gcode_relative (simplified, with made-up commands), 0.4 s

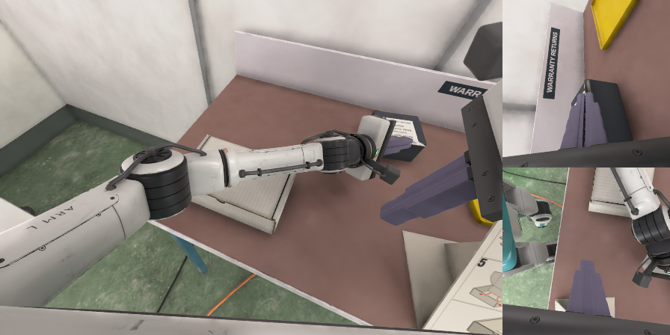R 281 -175 223, 7 20 -98, 94 -35 0, 0. L 538 -347 91, 45 -84 -31, -46 8 -88, 0. Head 3 53. Camera 144 4 493, 60 3 -80, 5 -100 0

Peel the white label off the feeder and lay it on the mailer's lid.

T2 G91 G1 X-5.4 Y11.5 Z65.0 A0.7 B4.0 C-0.1 S0.0
